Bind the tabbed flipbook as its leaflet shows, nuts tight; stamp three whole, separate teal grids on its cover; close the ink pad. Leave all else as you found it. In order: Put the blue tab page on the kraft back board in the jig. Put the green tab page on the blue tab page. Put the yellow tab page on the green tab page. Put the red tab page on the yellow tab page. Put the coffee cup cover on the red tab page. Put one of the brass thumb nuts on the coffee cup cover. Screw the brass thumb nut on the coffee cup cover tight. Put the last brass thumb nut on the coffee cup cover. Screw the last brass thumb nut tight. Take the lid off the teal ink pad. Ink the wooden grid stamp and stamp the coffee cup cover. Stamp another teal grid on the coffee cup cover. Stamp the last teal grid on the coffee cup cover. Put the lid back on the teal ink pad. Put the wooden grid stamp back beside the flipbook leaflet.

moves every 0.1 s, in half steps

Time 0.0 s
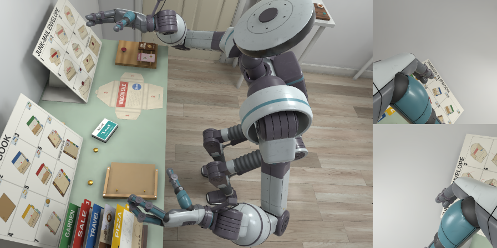C554 R450652464439484423422526557119t521486652i530630654m506630655e533734566 L506685326431492572571513569119t521513652i530370654m506370654e639775333

hold
Re502484514
Re504458537
Re507438551
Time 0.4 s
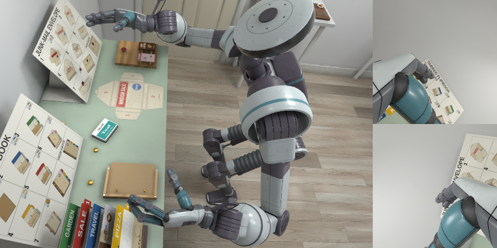C554 R450652463438484423422526557119t521486652i530630654m506630655e533730569 L505685326431492572571513569119t521513652i530370654m506370654e639775333

Re508430553
Re511430550
R501500499e510430546
Re510430540
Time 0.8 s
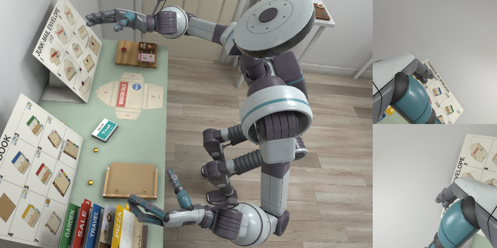C554 R450652463438483423422526557119t521486652i530630654m506630655e535717579 L506685326431492572571513569119t521513652i530370654m506370654e639775333

R500500500e510434537
Re508456526
hold
hold
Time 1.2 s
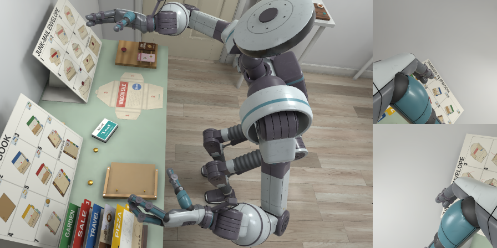C554 R450652464438483423422526557119t521486652i530630654m506630655e536708583 L506685326431492572571513569119t521513652i530370654m506370654e639775333

hold
B500499501
B498496506
B496491515
B494484527
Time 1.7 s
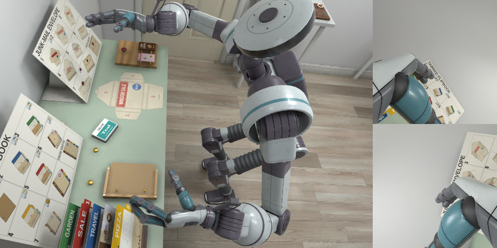C554 R450652462440484422421526556119t521486652i530630654m506630655e534708583 L508685325430492571570513570119t521513652i530370654m506370654e642775335

B492478538
B489472547
B488467554
B487464559
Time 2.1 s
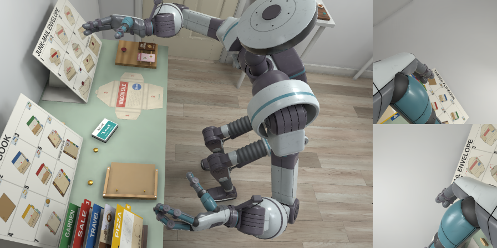C554 R452652450450484415415526545119t521486652i530630654m506630655e520708581 L526685322422492562561513578119t521513652i530370654m506370654e657775348

B487462562
B486461563
B486462563
B487464560
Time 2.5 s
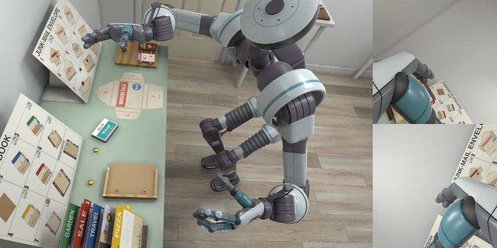C554 R456652436466484408408526530119t521486652i530630654m506630655e501708576 L552685322412492547546513588119t521513652i530370654m506370654e677775370

B488467556
B490471549
B491476540
B493482530
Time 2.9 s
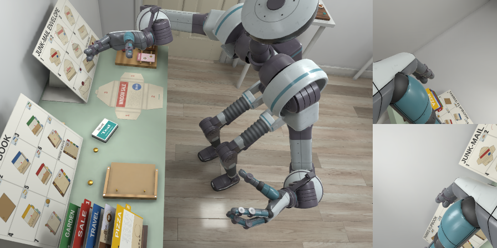C554 R462652424479484404405526516119t521486652i530630654m506630655e486708569 L572685325406492534533513594119t521513652i530370654m506370654e689775390

B495488519
B498495509
hold
hold
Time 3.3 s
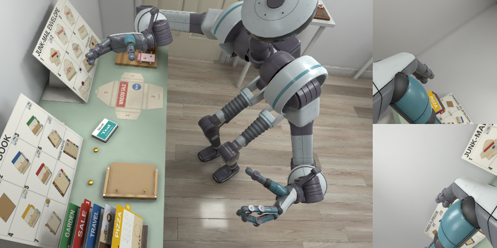C554 R464652421482484403404526513119t521486652i530630654m506630655e482708567 L578685326405492531530513595119t521513652i530370654m506370654e692775396

hold
hold
hold
hold
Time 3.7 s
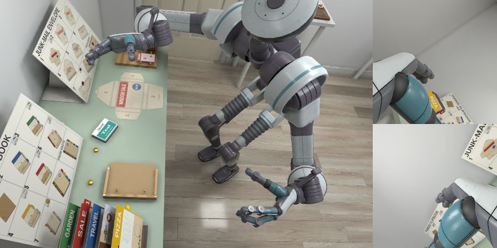C554 R464652421482484403404526513119t521486652i530630654m506630655e482708567 L577685326405492531530513595119t521513652i530370654m506370654e692775395

hold
Rt500506501i500503499m500491500
Rt497507501i501497501m500486501
Rt497525504i501492503m499486501
Rt495525503m500486500
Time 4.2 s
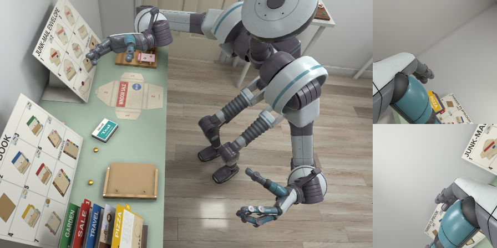C554 R464652421482484403404526513097t519503655i531625655m505616655e482708567 L578685326405492531530513595119t521513652i530370654m506370654e692775395

Rt498527501m500486499
Rt501527499i500501499m500487499
Rt503525498m500489500
Rt504523497i500504499m500490500
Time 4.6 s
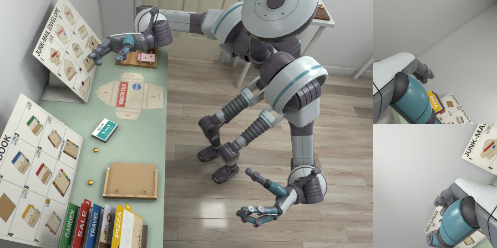C554 R464652421482484403404526513053t519536654i531619657m505599655e482708567 L578685326405492531530513595119t521513652i530370654m506370654e692775395

Rt504522496i500506499m500492500
Rt505522495i500505499
Rt504520494i500501500
Rt503514494
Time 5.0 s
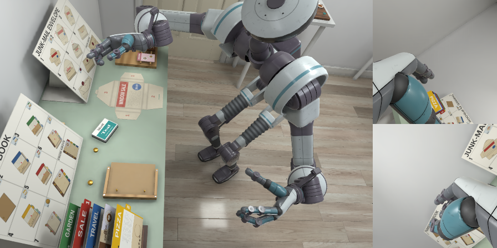C554 R464652421482484403404526513026t524562648i531623656m505593654e482708567 L578685326405492531530513595119t521513652i530370654m506370654e692775395

Rt502509495i500498500
Ri500501500
R500496497500500503500i500503499
R500490494501498507500
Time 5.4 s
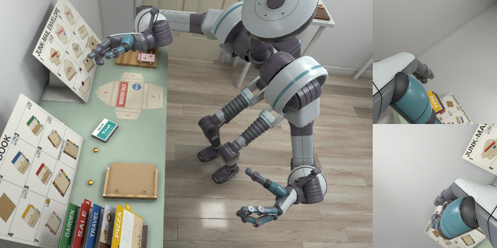C554 R464652421483484403404524513018t526568644i531620656m505593654e482708567 L578685326405492531530513595119t521513652i530370654m506370654e692775395

R502482490502498514500
R503474486504498521500i500504499
R505468479503498527500e491494487
R505460476505496534500i500503499e489490485
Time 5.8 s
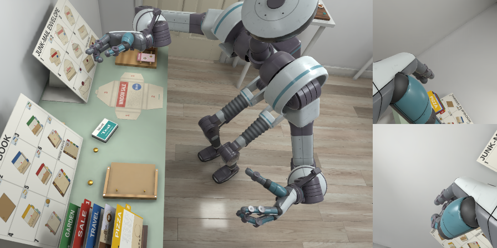C554 R465646417487484402401509512020t526568644i531624656m505593654e481707565 L578685326405492531530513595119t521513652i530370654m506370654e692775395

R509456472506496541500i500499500e488490484
R515454469507498548500i500498500e487492480
R520448465508498555500i500495501e487488477
R524448461511498561500i500494501e485488473
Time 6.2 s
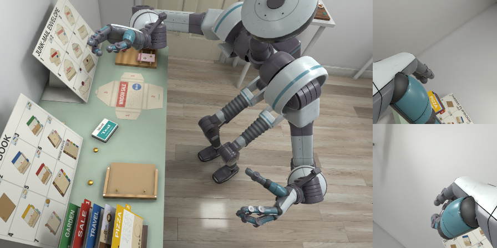C554 R468636410494486401404473509018t526568644i530620656m505593654e478705561 L578685326405492531530513595119t521513652i530370654m506370654e692775395

R528450457512500565500i500493501e484484468
R534452454513504573500e483482467
R541454450514506580500i500496500e481478465
R547462445517508585500i500496500e480478464
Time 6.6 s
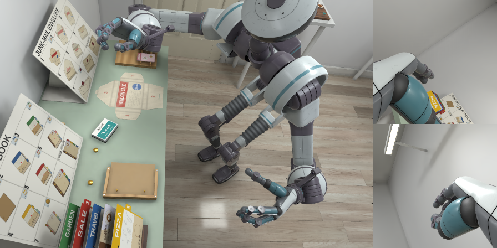C554 R475627401496495400430428507014t526568644i530612657m505593654e474700554 L578685326405492531530513595119t521513652i530370654m506370654e692775396

R549472441518510590500i500496500e480474461
R550482437518512595500i500495500e480472461
R550492434521514601500
R552504430521516607500i500496499
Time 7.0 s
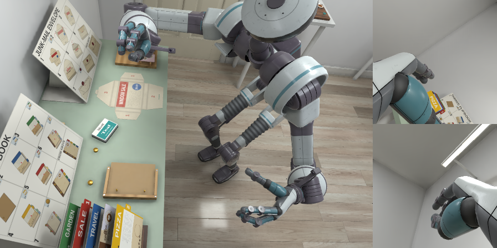C554 R485624388487503401491400498011t526568644i530607657m505593654e470694546 L577685326405492531530513595119t521513652i530370654m506370654e692775395

R552518427522516611500i500496499
R553538423523516615500i499496499
R554556420524514620500i499495499
R554578417526510624500i500495499
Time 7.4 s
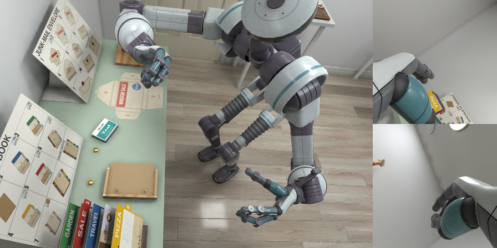C554 R496632372473500404565426481008t526568644i530601655m505593654e467686536 L578685326405492531530513595119t521513652i530370654m506370654e692775395

R552596418527508625500i500496499
R545610422528504627500e488450443
R536618430530498625500i500499500e491456437
R523626440531494621500e494462435
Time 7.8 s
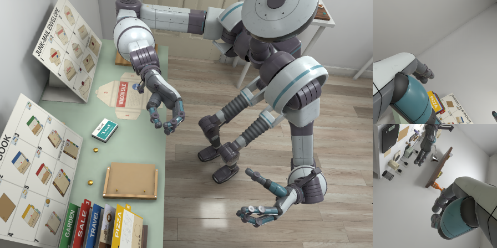C554 R504651359473493404596496473007t526568644i530598655m505593654e465678524 L578685326405492531530513595119t521513652i530370654m506370654e692775395

R512620451533492617500e495454439
R497614459533492614500e496452443
R483606467533490611500e499450443
R470596474533488609500e502450443
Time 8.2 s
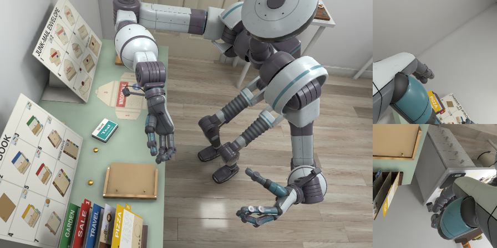C554 R504678349487495401560579488007t526568644i530598655m505593654e464670513 L578685326405492531530513595119t521513652i530370654m506370654e692775395

R460582480535488604500e503452445
R450568484535490599500e505454446
R444554490535490593500e507456446
R442540494535492590500e509456448
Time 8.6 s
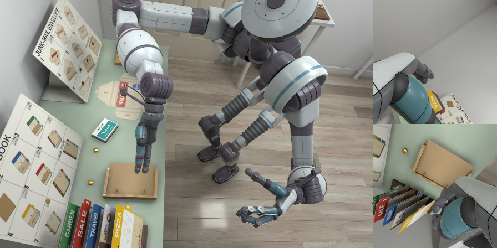C554 R494692346495511401495599511007t526568644i530598655m505593654e465662503 L577685326405492531530513595119t521513652i530370654m506370654e692775395

R441526498535494585500e509460454
R441514501534496578500e510464455
R445504502533498570500e510464461
R449498504530500565500e510468464
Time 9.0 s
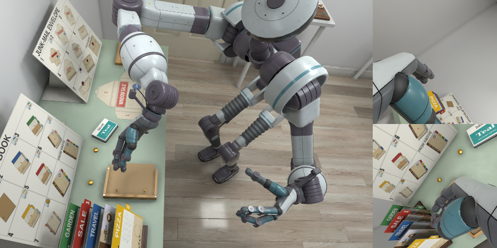C554 R483695347491527404449582528007t526568644i530598655m505593654e467655495 L577685326405492531530513595119t521513652i530370654m506370654e692775395

R453490506526502557500e511470465
R459486506525502550500e511474468
R466482505523502545500e509474475
R472484505519502537500e509478478
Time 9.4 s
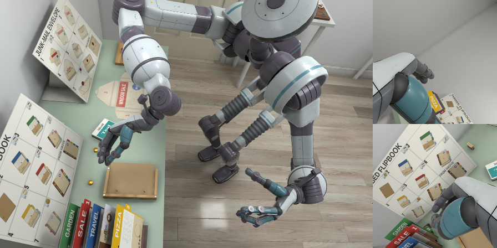C554 R473693348478539411422548540007t526568644i530598655m505593654e469650489 L578685326405492531530513595119t521513652i530370654m506370654e692775395

R477486505515504530500e506484480
R483486505512504524500e506488483
R487490504508504517500e505492487
R493494501505502511500e503494492
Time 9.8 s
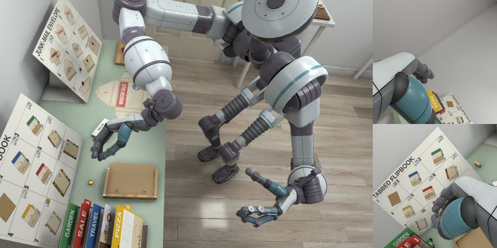C554 R469690349470541414417532545007t526568644i530598655m505593654e470647486 L578685326405492531530513595119t521513652i530370654m506370654e692775395

R497498500
hold
hold
R501508477
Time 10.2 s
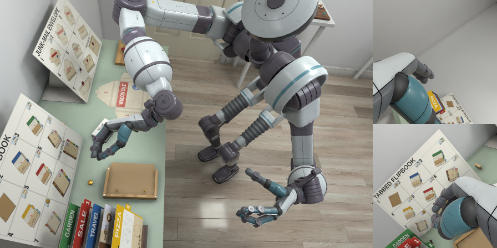C554 R469690349469541414416531545007t526568644i530598655m505593654e470646486 L578685326405492531530513595119t521513652i530370654m506370654e692775395

R502520452
R503536421
R503544404
R502540411
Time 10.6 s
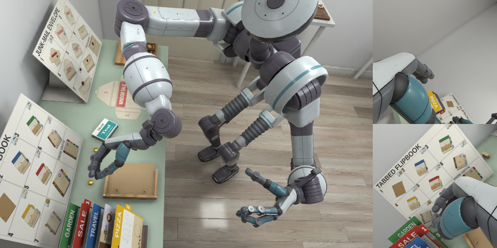C554 R470697333469542415416531545007t526568644i530598655m505593654e473651473 L577685326405492531530513595119t521513652i530370654m506370654e692775395

R502530435
R500512467
R502504490
hold
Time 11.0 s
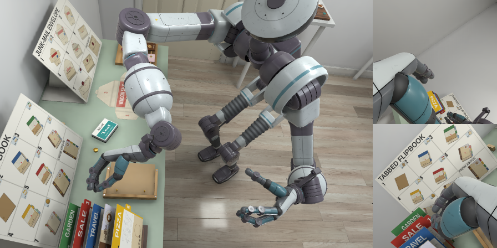C554 R470700327469542414416531545007t526568644i530598655m505593654e476654465 L577685326405492531530513595119t521513652i530370654m506370654e692775395

hold
hold
R500506486
R502510473
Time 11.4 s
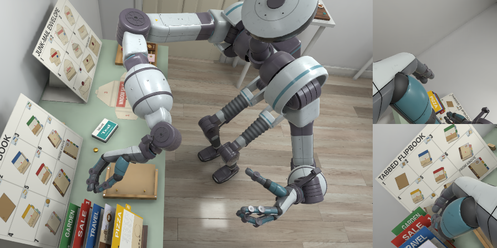C554 R470701325469541414416531545007t526568644i530598655m505593654e476655464 L578685326405492531530513595119t521513652i530370654m506370654e692775395

R504514458
R506514453500498500500
R506512453e521504458
R504510461
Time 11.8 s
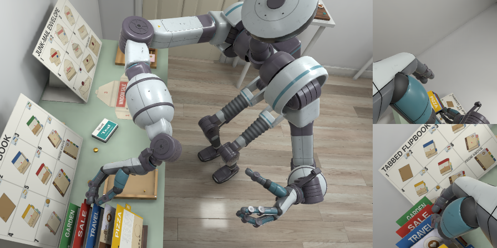C554 R471703316470542414416531544007t526569644i530598655m505593654e480657457 L577685326405492531530513595119t521513652i530370654m506370654e692775395

R505506468
R505506476t499499501
R505508485t497495503
Rt494491505m501500500
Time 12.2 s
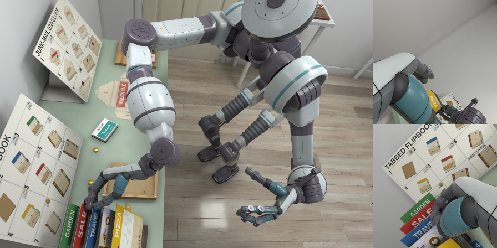C554 R471703313470541414416531544002t529573642i530598655m505593654e482657453 L577685326405492531530513595119t521513652i530370654m506370654e692775395

Rt490486507
R503510494500500500500t487482508
Rt485480507m500501500
Rt484482506i500492501m499494502
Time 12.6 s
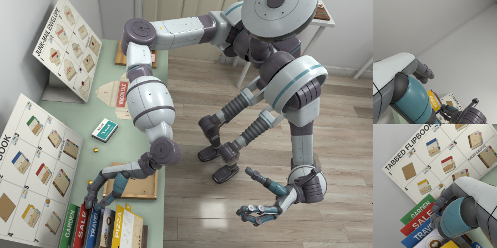C554 R471702313469541414416531545008t525567646i530598655m506592654e482657453 L577685326405492531530513595119t521513652i530370654m506370654e692775395

Rt485484504i501494501
Rt488487503i501494501m499494501
Rt492490502i500493501
Rt496494501i500493500
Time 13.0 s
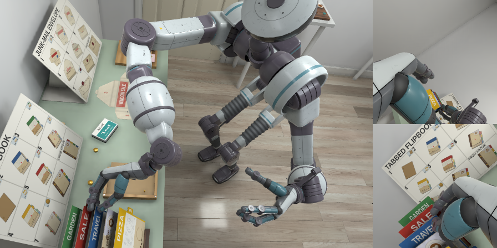C554 R471703313470541414416531544004t521563646i531590656m505585656e482657453 L578685326405492531530513595119t521513652i530370654m506370654e692775395

Rt502500500i500491499
Rt503503500i500490499
Rt503507499i499491499
Rt503508498i499491499m500499500
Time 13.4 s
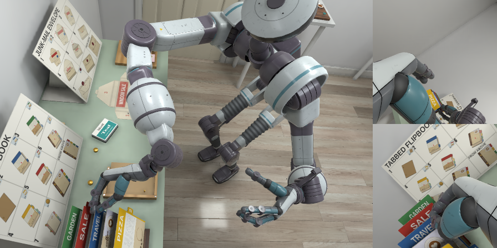C554 R472704312470541414416531544000t525568645i530582656m505585656e482657452 L578685326405492531530513595119t521513652i530370654m506370654e692775395

Rt502509497i499489497
Rt501507498
Rt501504498i499488497
Rt500502499
R499504499t500499499
R496498498t500498500
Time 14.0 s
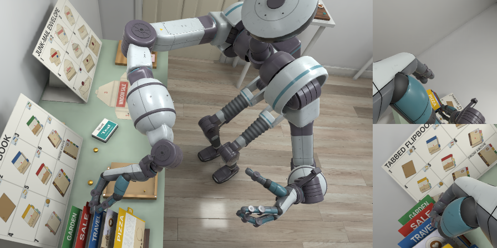C554 R472704312470541414416531544000t526568645i530581656m505584656e482657452 L578685326405492531530513595119t521513652i530370654m506370654e692775395

R493492501499498499500
R487482504
R483470511499498499500t501504498
R481462523t501506497
